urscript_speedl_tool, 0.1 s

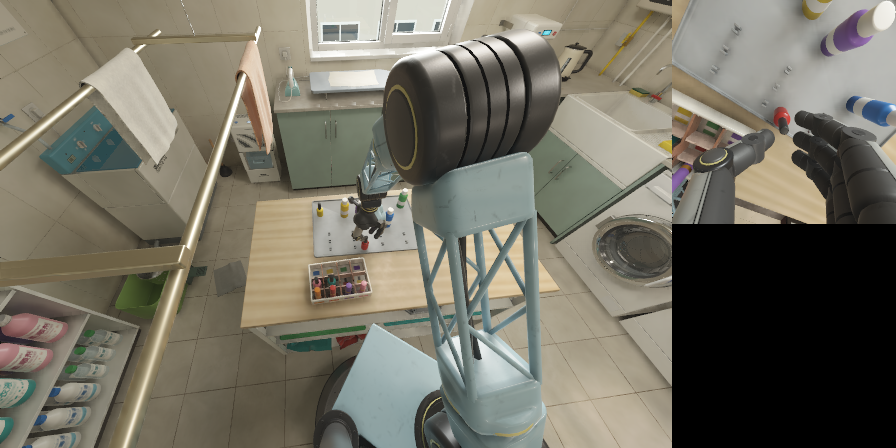R 126 755 515, 7 100 6, 78 -9 62, 24, tips 0 -25 176, 30 22 178, 0 22 178, -30 23 178. Base. Head 31 53. Camera 874, 0 80 60, 100 0 0

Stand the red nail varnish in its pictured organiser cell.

speedl(in_tool([0.009, 0.002, 0.063, 0.00, 0.00, 0.00]), a=5)
rq_move(215)
set_thumb([0.000, 0.000, 0.000])
set_index([0.000, 0.000, 0.000])
set_middle([0.000, 0.000, 0.000])
set_ring([0.000, 0.000, 0.000])
set_base([0.000, 0.000, 0.00])
set_head([0.00, 0.00])
